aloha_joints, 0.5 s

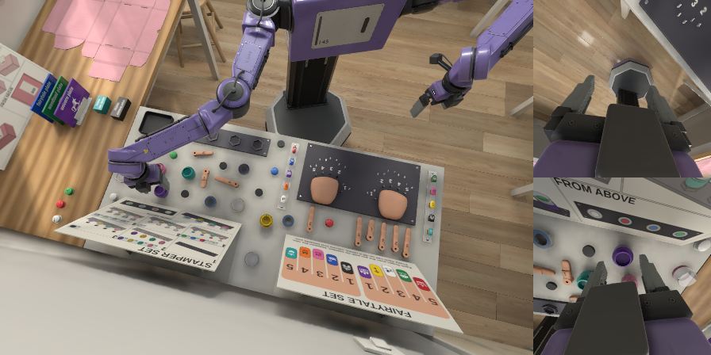R joints 85 19 -96 50 -113 111 73, 495 -672 70, 8 0 -100, 2 -100 0, 60. L joints 147 58 44 125 87 96 -148, 400 228 165, 0 0 -100, 13 -99 0, 94. Torso joints 649. Base. Camera 793 -324 984, -29 2 -96, 14 99 -3
[2.572, 1.007, 0.773, 2.188, 1.519, 1.672, -2.580, 1.00, 1.486, 0.337, -1.675, 0.881, -1.979, 1.944, 1.282, 0.64, 0.649, 0.000, 0.000, 0.000]

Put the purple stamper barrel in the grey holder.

[2.570, 1.005, 0.774, 2.187, 1.519, 1.671, -2.579, 1.00, 1.449, 0.349, -1.653, 0.855, -1.929, 1.893, 1.318, 0.64, 0.649, 0.000, 0.000, 0.000]
